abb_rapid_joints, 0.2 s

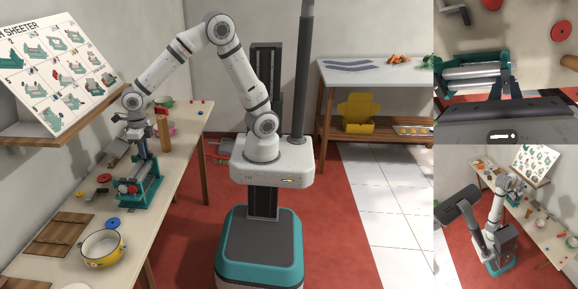R joints 63 18 110 0 53 25, 274 -424 119, 0 0 -100, -100 -3 0, 17. Torso joints 399. Base. Camera 1151 75 713, -84 -20 -51, -20 98 -6
MoveAbsJ [63.2,17.9,109.6,0.0,52.6,25.0], vmax, fine, tool0;
g_MoveTo 16.7;
Set_torso [398.9];
Set_base [0.0,0.0,0.0];

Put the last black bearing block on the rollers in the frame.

MoveAbsJ [63.2,18.4,109.9,0.0,51.9,25.0], vmax, fine, tool0;
g_MoveTo 7.7;
